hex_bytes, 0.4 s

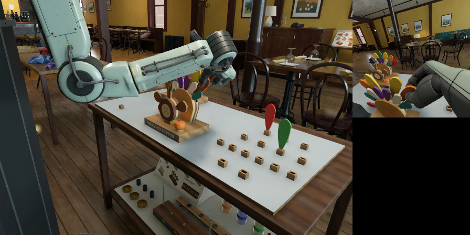R 108 208 848, -40 71 58, 78 -7 62, 6, tips 20 44 148, 31 69 150, 9 68 150, -13 52 68. Base. Camera 420, 0 38 93, 100 -1 0

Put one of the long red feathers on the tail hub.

80D8116C3800800800C9E7FF7A17FD80085B8008008688008017D7884800800800
